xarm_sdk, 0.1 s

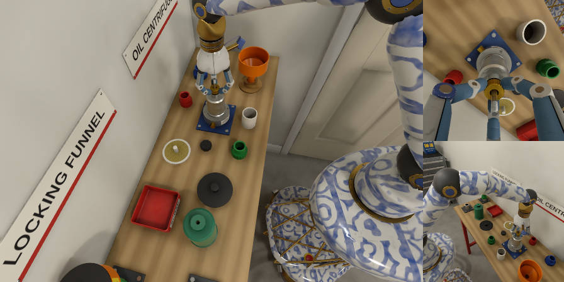R 472 -321 155, 0 0 -100, -2 100 0, 24, tips 0 -19 145, 18 10 145, -18 10 145. Base. Camera 474 164 665, 3 -51 -86, -100 4 -6
arm.set_servo_cartesian([472.1, -321.2, 154.7, -179.9, 0.0, -178.7])
arm.set_gripper_position(143)
arm.move_thumb(0.0, -19.1, 145.0)
arm.move_index(17.9, 10.2, 145.4)
arm.move_middle(-17.5, 10.2, 145.2)
base.move(0.0, 0.0, 0.0)

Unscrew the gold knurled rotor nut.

arm.set_servo_cartesian([471.7, -321.6, 154.5, -179.9, 0.0, -170.3])
arm.set_gripper_position(146)
arm.move_thumb(0.0, -20.6, 145.1)
arm.move_index(19.4, 10.3, 145.4)
arm.move_middle(-17.6, 11.2, 145.2)
